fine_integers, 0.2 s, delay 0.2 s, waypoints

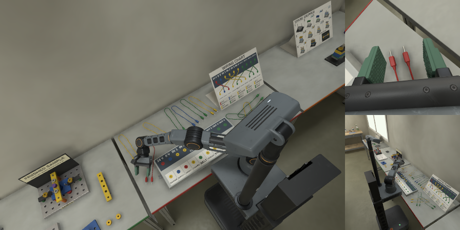R 372 546 97, -61 49 -62, 64 77 -1, 60. Base. Camera -185 478 1287, 56 -20 -81, -50 -86 -13
37213,54633,9652,-7732,-21278,-3569,6000,0,0,0

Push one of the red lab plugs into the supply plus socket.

37296,54627,7790,-7829,-21267,-3704,6000,100,0,1
